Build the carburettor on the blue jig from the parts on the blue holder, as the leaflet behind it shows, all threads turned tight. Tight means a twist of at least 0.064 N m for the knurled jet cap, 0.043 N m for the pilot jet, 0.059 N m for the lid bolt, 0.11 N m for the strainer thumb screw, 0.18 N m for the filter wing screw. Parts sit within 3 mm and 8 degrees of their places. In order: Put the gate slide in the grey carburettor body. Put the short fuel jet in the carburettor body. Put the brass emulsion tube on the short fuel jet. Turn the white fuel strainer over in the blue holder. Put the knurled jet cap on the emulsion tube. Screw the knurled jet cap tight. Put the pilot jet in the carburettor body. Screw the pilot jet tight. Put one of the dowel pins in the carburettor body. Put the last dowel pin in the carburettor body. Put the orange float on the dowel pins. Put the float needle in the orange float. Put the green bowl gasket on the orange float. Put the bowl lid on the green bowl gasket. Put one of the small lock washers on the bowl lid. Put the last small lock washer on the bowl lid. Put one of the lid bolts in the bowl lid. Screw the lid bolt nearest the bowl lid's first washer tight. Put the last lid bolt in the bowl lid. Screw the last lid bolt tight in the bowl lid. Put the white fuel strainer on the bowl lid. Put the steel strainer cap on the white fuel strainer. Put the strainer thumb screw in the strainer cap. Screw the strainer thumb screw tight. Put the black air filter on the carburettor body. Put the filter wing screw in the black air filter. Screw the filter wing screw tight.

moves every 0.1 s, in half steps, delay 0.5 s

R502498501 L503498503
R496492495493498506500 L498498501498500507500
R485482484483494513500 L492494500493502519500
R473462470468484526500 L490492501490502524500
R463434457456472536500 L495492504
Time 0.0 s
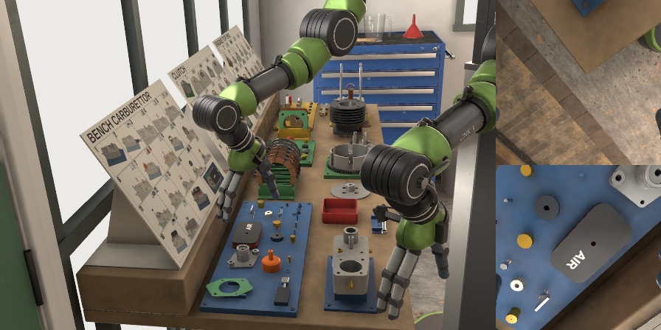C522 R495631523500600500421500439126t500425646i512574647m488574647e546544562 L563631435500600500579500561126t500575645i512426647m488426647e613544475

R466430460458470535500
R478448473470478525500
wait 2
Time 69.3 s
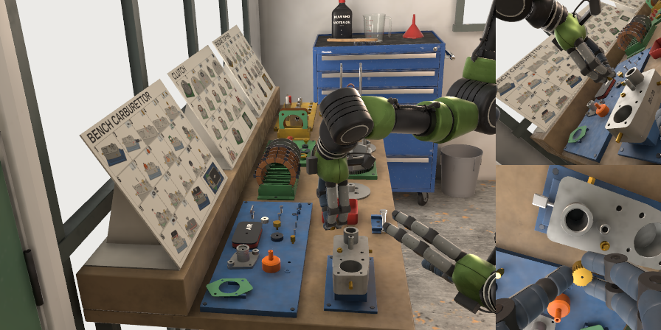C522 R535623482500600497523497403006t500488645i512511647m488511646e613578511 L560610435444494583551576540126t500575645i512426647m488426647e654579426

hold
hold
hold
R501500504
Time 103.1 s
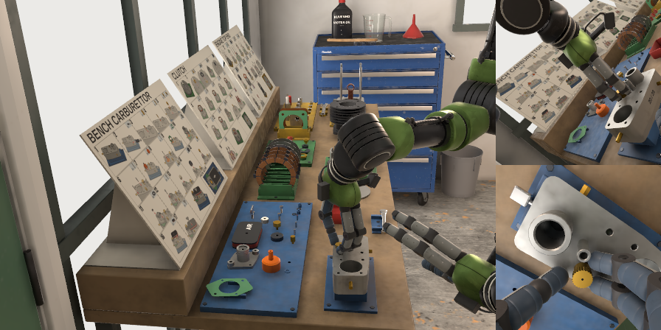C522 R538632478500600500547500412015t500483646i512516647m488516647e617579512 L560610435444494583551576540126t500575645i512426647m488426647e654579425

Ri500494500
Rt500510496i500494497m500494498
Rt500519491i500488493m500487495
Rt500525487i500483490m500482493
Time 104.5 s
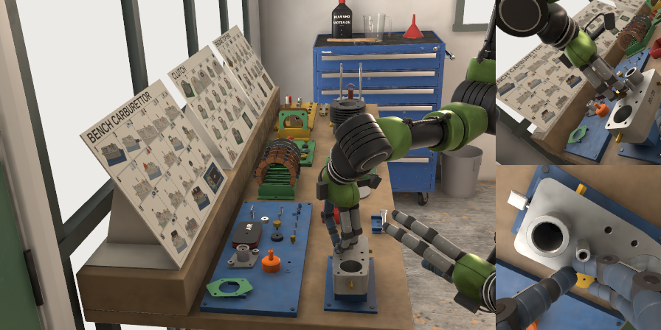C522 R538632478500600500539500408001t500491645i512504644m488514646e616578511 L560610435444494583551576540126t500575645i512426647m488426647e654579426

hold
Ri500494498m500480491
R501496498500502500500
hold
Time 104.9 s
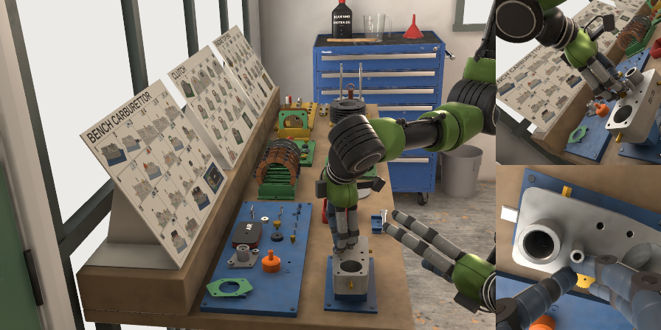C522 R538632478500600500521500402000t500491644i512503644m488514646e613577510 L560610435444494583551576540126t500575645i512426647m488426647e654579426

hold
Rt500511495i500497499m500489496
Rt500501500i500500499m500499500
Rt500499500i500502500m500501500
Rt500498500i500503500m500502500
Rt500497499i500504500m500503499
Rt500492500i500514501m500508500
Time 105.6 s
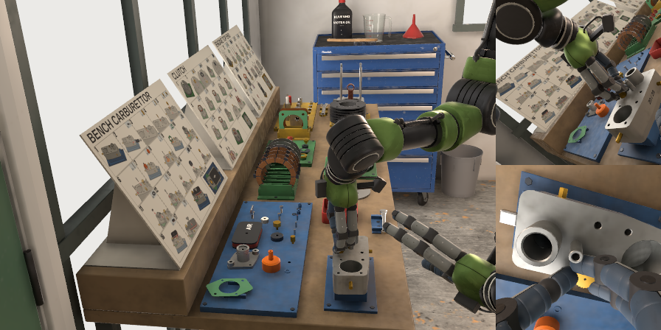C522 R538632478500600500518500402001t500490645i512503645m488515646e613577509 L560610435444494583551576540126t500575645i512426647m488426647e654579426

Rt500490500i500519502m500510500
Ri500522502m500507500
Rt500496500i500518501m500501500
Ri500504501m500496500
R502496501i500497501
R502490501
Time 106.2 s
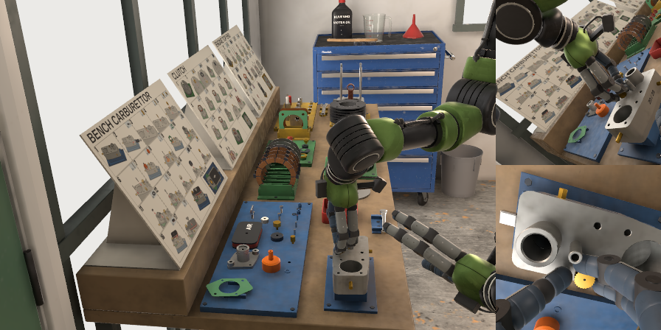C522 R538632478500600500517500402012t500484645i512507644m488520646e612577509 L560610435444494583551576540126t500575645i512426647m488426647e654579425

R502484501
R502480501
R502482501500494500500
R502490501500482500500
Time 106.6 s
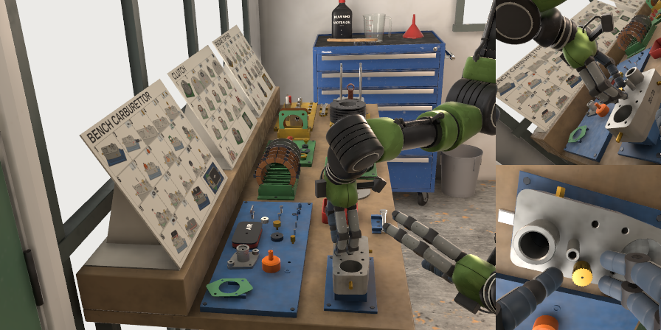C522 R538632477500600500517500402029t500479645i512526646m488523646e612577509 L560610435444494582551576540126t500575645i512426647m488426647e654579425

R502498501500472500500
R502502499500466500500
R502502499500462500500
R500502500500462500500
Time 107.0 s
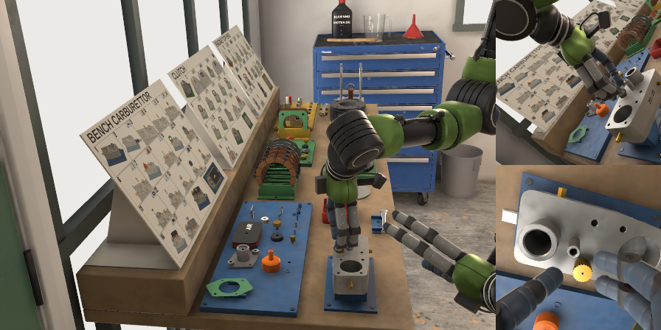C522 R538629478500600500517500402025t500479645i512521647m488521646e612577509 L560610435444494583551576540126t500575645i512426647m488426647e654579426

R501504502501468502500
R501510502501478502500
R502514501
R502512501
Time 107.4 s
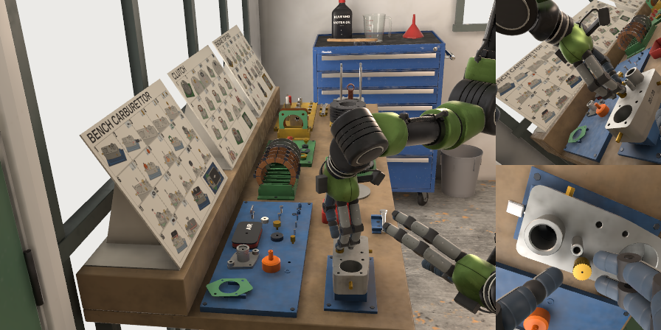C522 R538629477501600500531500405025t500479645i512521647m488521646e614578510 L560610435444494583551576540126t500575645i512426647m488426647e654579426

R502510501
hold
hold
hold
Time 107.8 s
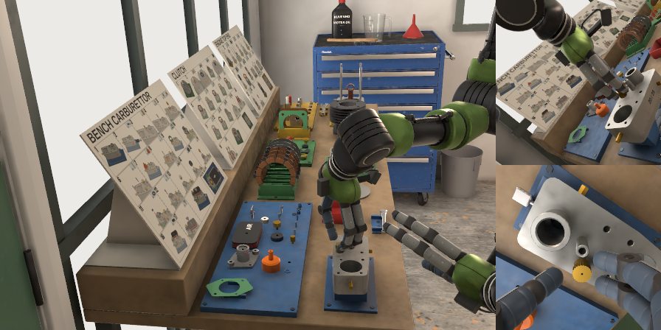C522 R538630477500600500546500411025t500479645i512521647m488521646e616578511 L560610435444494583551576540126t500575645i512426647m488426647e654579426

Rt500504501i500495500m500496501
hold
Rt500504500i500494500m500495500
Rt500505500i500494500m500494500
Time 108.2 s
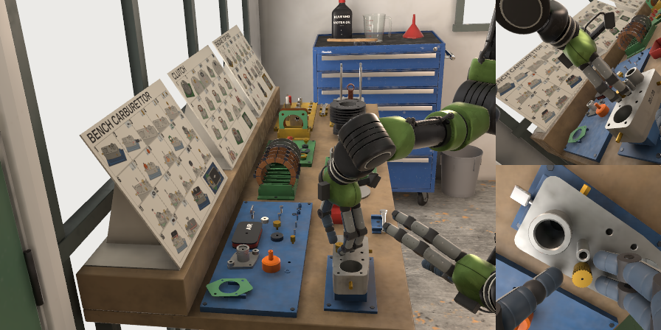C522 R538632478500600500547500412025t500479645i512521647m488521646e617579512 L560610435444494583551576540126t500575645i512426647m488426647e654579426

Rt500506500i500494500m500494500
Ri500494500m500494500
Rt500505500i500494500m500499500
Rt500501500i500494500m500500499
Ri500494500
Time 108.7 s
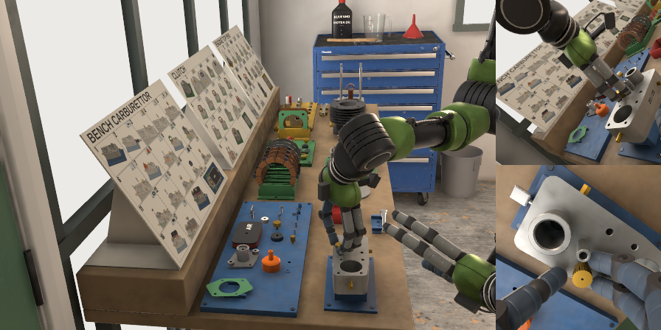C522 R538632478500600500547500412017t500482646i512516647m488517647e617579512 L560610435444494583551576540126t500575645i512426647m488426647e654579426

Rt500509496i500493497m500490497
Rt500518491i500487493m500483494
Rt500519491i500487493m500483494
R501498502500506500500t500517492m500486494
R502498501500518500500m500486494
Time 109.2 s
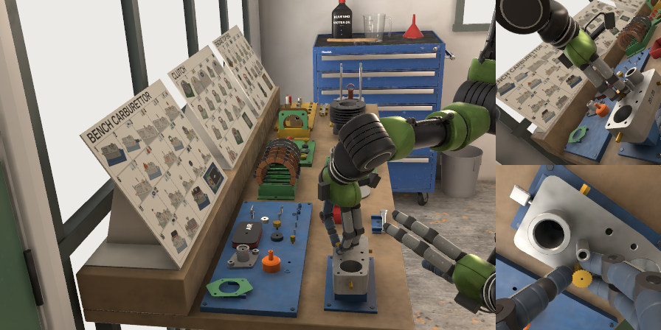C522 R538632477500600500547500412008t500487646i512509648m488515647e617579512 L560610435444494583551576540126t500575645i512426647m488426647e654579425

R502498501500528500500
R502498501500536500500i500489495m500485494
R502498501500538500500
R502498501500538500500t500518491i500488494m500483493
R502496501500532500500t500520490i500487493m500481492
R502496501500522500500t500522488i500485492m500480491
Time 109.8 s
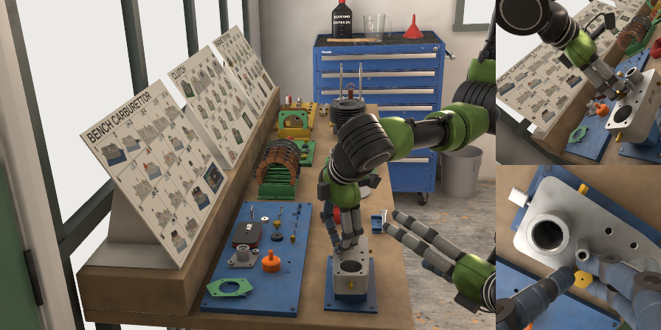C522 R538632478500600500543500410004t500489645i512507646m488513647e616578511 L560610435444494583551576540126t500575645i512426647m488426647e654579426

Ri500486493m500479491
hold
Rt500521489
hold
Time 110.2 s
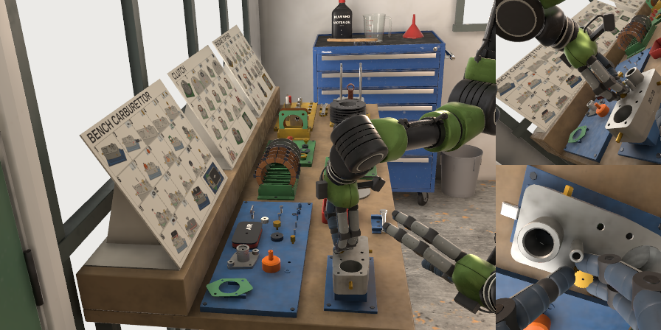C522 R538632478500600500524500403003t500489645i512506646m488513647e614578510 L560610435444494583551576540126t500575645i512426647m488426647e654579426

hold
hold
hold
R499496498
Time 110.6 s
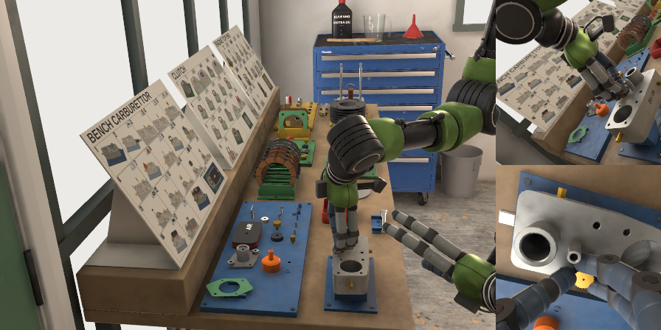C522 R538632478500600500517500402002t500490644i512505645m488513647e613577509 L560610435444494583551576540126t500575645i512426647m488426647e654579426

R497496497
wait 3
R502500499
hold
hold
Ri500488494m500478490
Rt500515493i500492496m500484493
Rt500504498i500498499m500495498
Rt500499500i500501500m500501500
Rt500498500i500502500m500502500
Rt500497500i500503500m500503500
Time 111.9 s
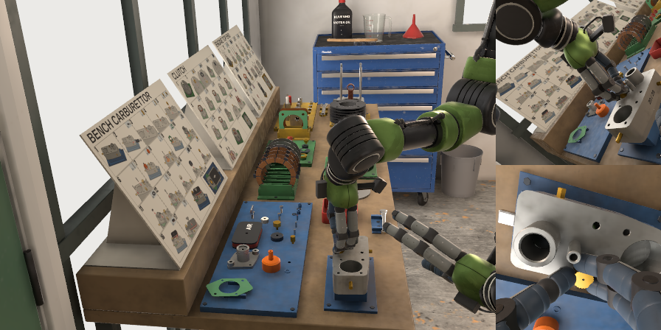C522 R538632478500600500517500402003t500489645i512505646m488513647e612577509 L560610435444494583551576540126t500575645i512426647m488426647e654579425

Rt500496500i500505500m500504500
Rt500491500i500515500m500508499
R500498500t500493500i500517500
Ri500517501m500503500
Ri500506501
R502496501i500499501m500499500
R502490501
R500482500m500499500
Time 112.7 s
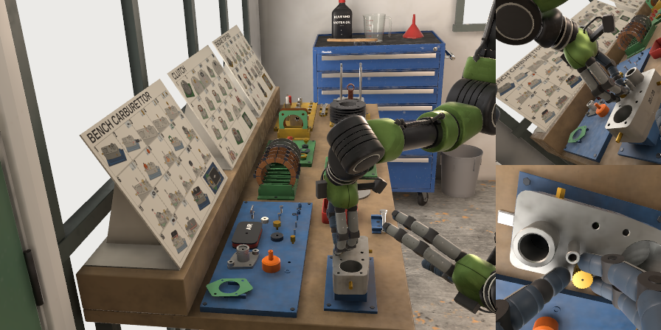C522 R538632477500600500517500402014t500483645i512510645m488518647e612577509 L560610435444494583551576540126t500575645i512426647m488426647e654579425

R500476500
R499474498500496500500
R500478500502482501500
R502484499502466501500
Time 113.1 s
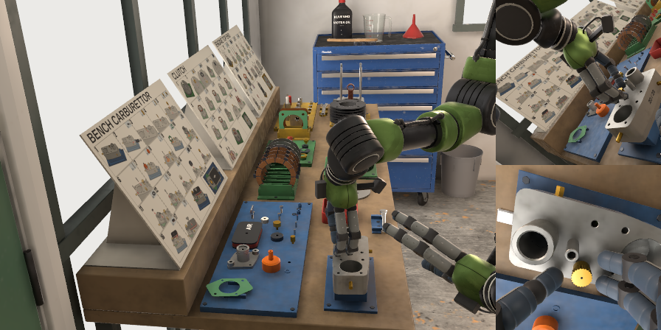C522 R538632477500600500517500402026t500479645i512523647m488521647e612577509 L560610435444494583551576540126t500575645i512426647m488426647e654579426

R502490499505454503500
R502492499505450503500
R502494499505448503500
R502492499505450503500
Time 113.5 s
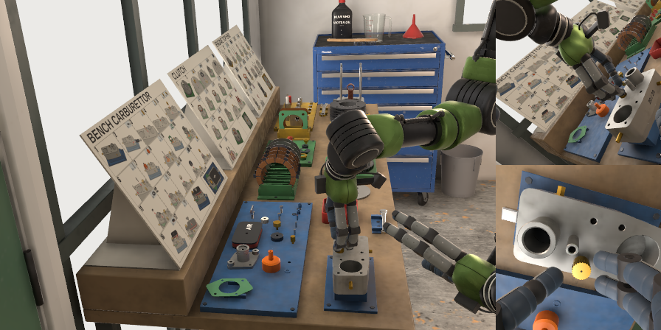C522 R538629477500600500518500402025t500479645i512521647m488521647e612577509 L560610435444494583551576540126t500575645i512426647m488426647e654579426

R502496501505464503500
hold
hold
R502498501500498500500
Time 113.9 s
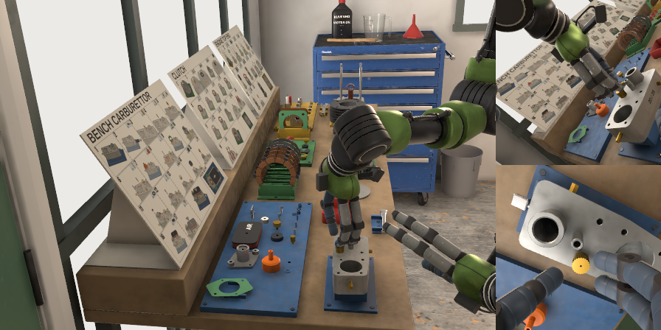C522 R538627477499600502537502407025t500479645i512521647m488521647e615578510 L560610435444494583551576540126t500575645i512426647m488426647e654579426

hold
hold
Rt500499501m500501500
Rt500491504i500509503m500509503
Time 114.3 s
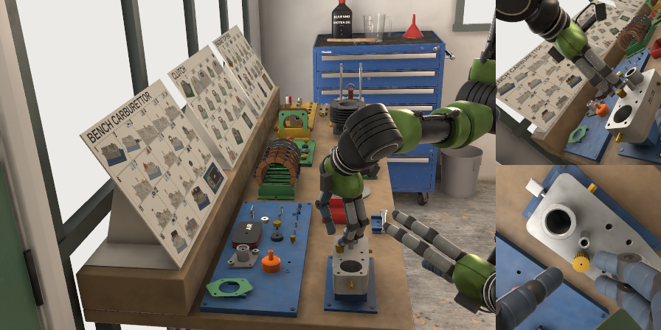C522 R538626477497600504556505418025t500479645i512521647m488521647e618579512 L560610435444494583551576540126t500575645i512426647m488426647e654579425

Rt500476505i500526505m500525504
Rt500458503i500539503m500543502
Rt500458498i500540498m500544497
Ri500531495m500532495
Rt500483495i500519495
hold
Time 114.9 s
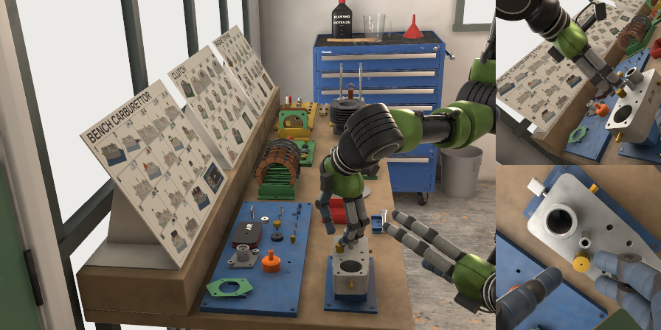C522 R538626477497600504557505418028t500477646i512522647m488522647e618579512 L560610435444494583551576540126t500575645i512426647m488426647e654579426

hold
Rt500504500i500495500m500495500
Rt500512500i500488500m500488500
Ri500488500m500488500
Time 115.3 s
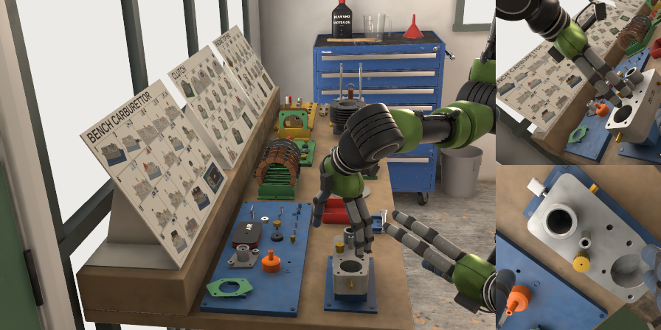C522 R538626477497600504557505418122t500431647i512568648m488570648e618579512 L560610435444494583551576540126t500575645i512426647m488426647e654579426

Rt500510500i500489500m500489500
Rt500510500i500489500m500489500
Rt500511500i500489500m500489500
Rt500510500i500496500m500496500
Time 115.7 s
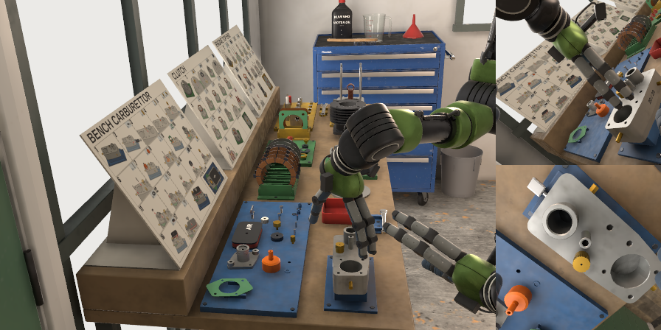C522 R538626477497600504557505418126t500428646i512571647m488571647e618579512 L560610435444494583551576540126t500575645i512426647m488426647e654579426

Rt500503500i500496500m500496500
Rt500503500i500497500m500497500
Rt500503500i500496500m500496500
Rt500502500i500498500m500498500
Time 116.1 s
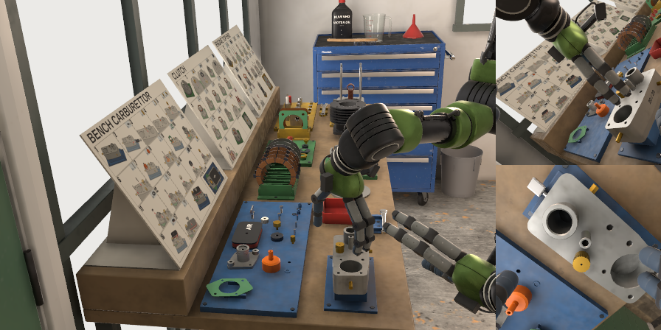C522 R538626477497600504557505418097t500442646i512556647m488556647e618579512 L560610435444494583551576540126t500575645i512426647m488426647e654579426

Rt500505500i500495500m500495500
Rt500511500i500491500m500491500
Rt500506497i500493496m500493496
Rt500511487i500488487m500488487
Rt500510484i500489484m500489484
Rt500510487i500490488m500490488
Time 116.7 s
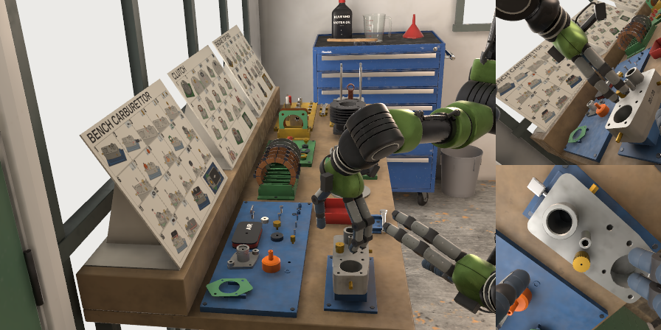C522 R538626477497600504557505418082t500450646i512549647m488549647e618579512 L560610435444494583551576540126t500575645i512426647m488426647e654579426

Rt500502500i500500499m500501500
Rt500506498i500496499m500496499
Rt500499500i500501500m500501500
Rt500505496i500496497m500496497
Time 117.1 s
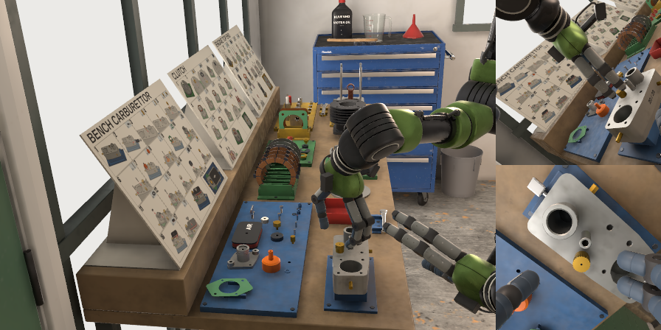C522 R538626477497600504557505418058t500461640i512536640m488536640e618579512 L560610435444494583551576540126t500575645i512426647m488426647e654579426

Rt500507495i500495497m500495497
Rt500512493i500492495m500492495
Rt500500499i500499499m500499499
R501502502t500502502i500497501m500496501
